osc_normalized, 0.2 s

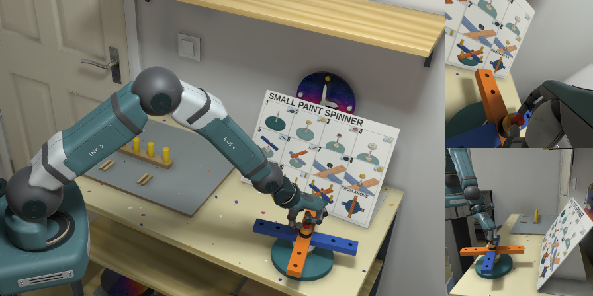R 701 -3 116, 7 -1 -100, 100 -1 7, 12, tips 18 28 107, 17 64 108, 6 44 63. Camera 171 -995 1135, 23 78 -57, 96 -27 2

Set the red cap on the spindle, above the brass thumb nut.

[0.000, 0.000, 0.000, 0.000, 0.000, 0.000, 0.74, 0.002, 0.005, -0.008, 0.004, 0.006, 0.000, 0.000, -0.007, 0.031]
